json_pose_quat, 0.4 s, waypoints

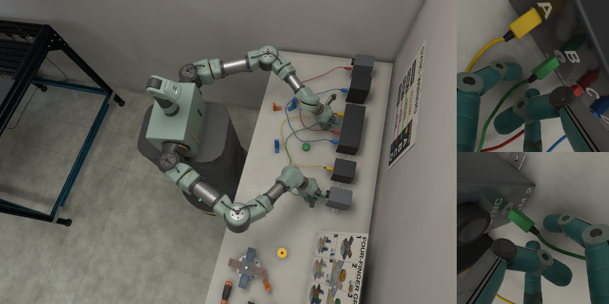R 658 -226 52, 49 -7 -87, -86 12 -50, 31, tips 0 28 102, 18 11 147, -18 11 147. L 710 145 51, 51 5 -86, 85 -19 49, 31, tips 0 -28 102, 18 -11 147, -18 -11 147. Base. Camera 558 -559 1437, -23 34 -91, 97 14 -19
{"right": {"position": [0.658, -0.226, 0.052], "rotation": [0.171, -0.633, 0.730, -0.193], "gripper": 0.031, "thumb": [0.000, 0.028, 0.102], "index": [0.018, 0.011, 0.147], "middle": [-0.018, 0.011, 0.147]}, "left": {"position": [0.710, 0.145, 0.051], "rotation": [0.151, 0.741, 0.617, 0.219], "gripper": 0.031, "thumb": [0.000, -0.028, 0.102], "index": [0.018, -0.011, 0.147], "middle": [-0.018, -0.011, 0.147]}, "base": [0.000, 0.000, 0.000]}

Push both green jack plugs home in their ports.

{"right": {"position": [0.658, -0.225, 0.052], "index": [0.019, 0.011, 0.146], "middle": [-0.019, 0.011, 0.147]}, "left": {"gripper": 0.003, "index": [0.005, -0.003, 0.145], "middle": [-0.005, -0.003, 0.145]}}
